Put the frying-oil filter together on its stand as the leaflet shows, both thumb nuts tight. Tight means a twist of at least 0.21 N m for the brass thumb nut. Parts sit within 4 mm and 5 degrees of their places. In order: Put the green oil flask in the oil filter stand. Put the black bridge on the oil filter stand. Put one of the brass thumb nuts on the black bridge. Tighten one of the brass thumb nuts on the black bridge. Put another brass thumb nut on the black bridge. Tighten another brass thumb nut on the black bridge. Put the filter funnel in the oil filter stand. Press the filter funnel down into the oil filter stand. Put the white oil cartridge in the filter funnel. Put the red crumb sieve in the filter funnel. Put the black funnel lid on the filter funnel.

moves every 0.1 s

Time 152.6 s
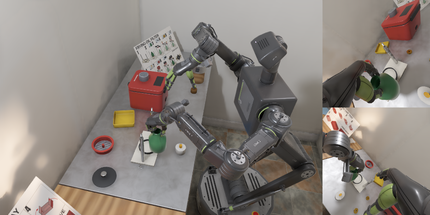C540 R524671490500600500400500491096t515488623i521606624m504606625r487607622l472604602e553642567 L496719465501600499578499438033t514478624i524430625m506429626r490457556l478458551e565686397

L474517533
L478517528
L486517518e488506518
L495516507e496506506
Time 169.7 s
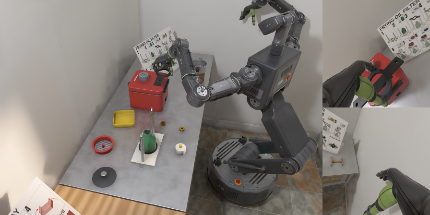C540 R646676692500600500444500583096t515488623i521606624m504606625r487607622l472604602e723669680 L502703568500600500590500456084t515503625i524405626m507404625r490457556l478459551e545687492

L476493453
L476493453
L477494453
L477493453
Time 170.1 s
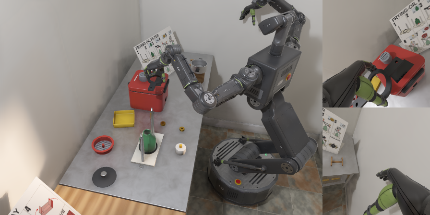C540 R646675692500600500444500583096t515488623i521606624m504606625r487607622l472604602e723669680 L491701547500600500590500456084t515503625i524405626m507404625r490457556l478459551e552689483

L476493453
L476493453
L478494455
L480494459
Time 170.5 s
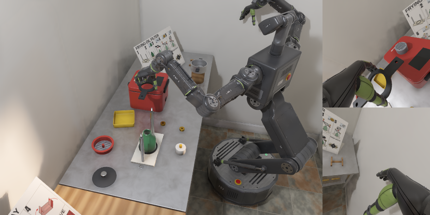C540 R646675692500600500444500583096t515488623i521606624m504606625r487607622l472604602e723669680 L481698526500600500590500456084t515503625i524405626m507404625r490457556l478459551e555690480

L483495467
L488496477
L493497487
L498497495
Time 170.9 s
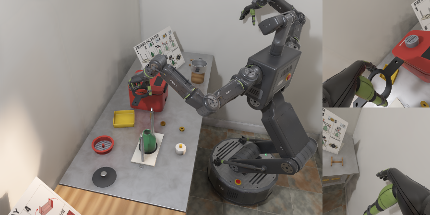C540 R646675692500600500444500583096t515488623i521606624m504606625r487607622l472604602e723669680 L475697515500600500590500456084t515503625i524405626m507404625r490457556l478459551e554690481

hold
hold
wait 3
L501499502
L502499503
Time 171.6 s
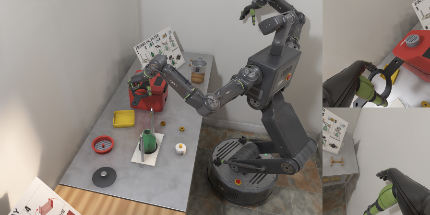C540 R646675692500600500444500583096t515488623i521606624m504606625r487607622l472604602e723669680 L475697515500600500590500456084t515503625i524405626m507404625r490457556l478459551e554690481

Lt501468501i498520501
L501498501
hold
hold
B495504500
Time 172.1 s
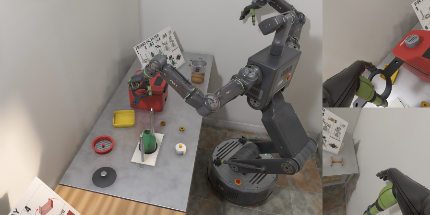C540 R646675692500600500444500583096t515488623i521606624m504606625r487607622l472604602e723669680 L475697515500600500590500456084t514504625i523405626m506405625r490457556l478459551e554690481

B484511500
B471520500
L502499493501500500500 B461527501
B455531501
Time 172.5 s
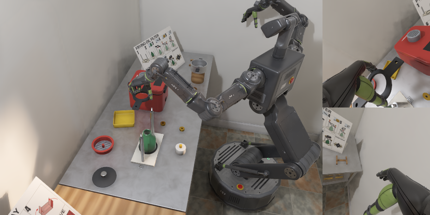C540 R648676680500600500444500583096t515488623i521606624m504606625r487607622l472604602e726669667 L477697503500600500590500456084t514504625i523405626m506405625r490457556l478459551e556690467

B455531501
B459528501
B469522500
B481514500
